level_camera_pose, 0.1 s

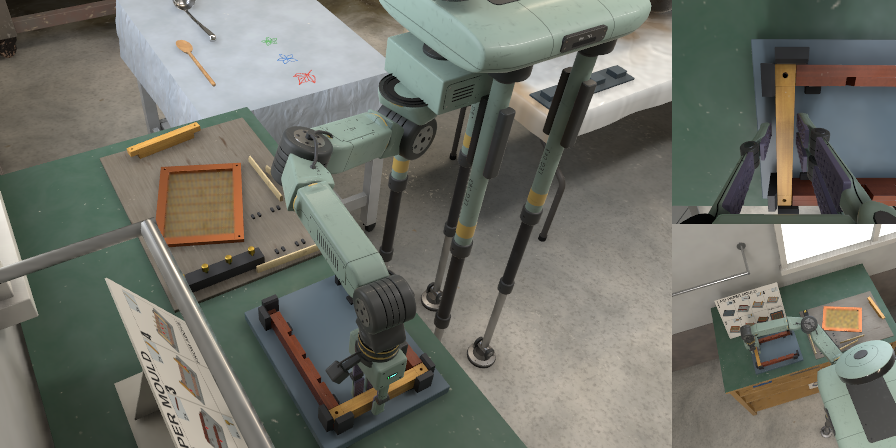R 96 934 547, 1 100 0, -50 0 86, 31. Base. Camera 990, 3 70 71, 100 -4 0
R524734387501600500450500586031 B500500500

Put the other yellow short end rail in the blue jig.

R524728387
